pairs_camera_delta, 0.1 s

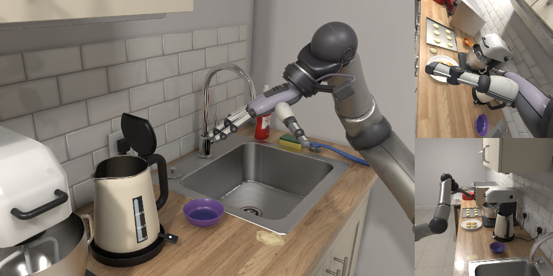R 94 18 635, -4 93 36, -100 -4 -2, 81, tips 93 -8 56, 22 120 82, 4 129 85, -15 121 82. Camera 1493, 1 -93 -37

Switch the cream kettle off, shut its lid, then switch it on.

position x=-7 y=+61 z=+48 rotation rx=-0.6 ry=+3.8 rz=+2.6 thumb thumb_x=+0 thumb_y=-1 thumb_z=-1 index index_x=+0 index_y=+2 index_z=-3 middle middle_x=+0 middle_y=+0 middle_z=+0 ring ring_x=+0 ring_y=+0 ring_z=+0
